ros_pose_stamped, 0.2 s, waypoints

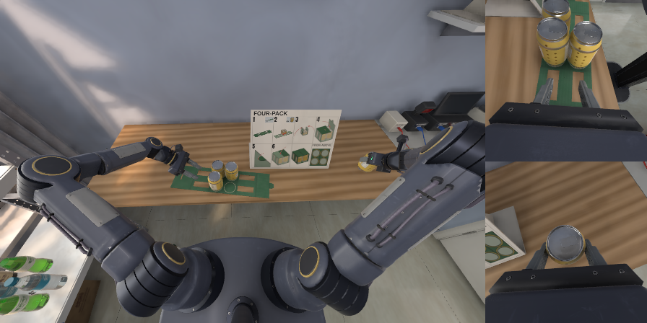R 495 -590 125, 59 -17 -79, -27 -96 0, 64. L 479 220 60, -9 -70 -71, -99 12 0, 48. Base. Head 0 53. Camera 48 -1 718, 60 0 -80, 0 -100 0
right_pose: {position: {x: 0.4949, y: -0.5903, z: 0.1251}, orientation: {x: 0.938, y: -0.129, z: 0.319, w: 0.046}}
right_gripper: {position: 0.0642}
left_pose: {position: {x: 0.4786, y: 0.2205, z: 0.0596}, orientation: {x: 0.613, y: -0.691, z: 0.254, w: 0.288}}
left_gripper: {position: 0.0481}
base: {forward: 0.0000, left: 0.0000, turn_left: 0.000}
head: {pan: 0.000, tilt: 0.923}

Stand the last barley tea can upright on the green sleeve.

right_pose: {position: {x: 0.4898, y: -0.5343, z: 0.1364}, orientation: {x: 0.945, y: -0.081, z: 0.316, w: 0.026}}
right_gripper: {position: 0.0552}
left_pose: {position: {x: 0.4786, y: 0.2206, z: 0.0596}, orientation: {x: 0.613, y: -0.690, z: 0.255, w: 0.288}}
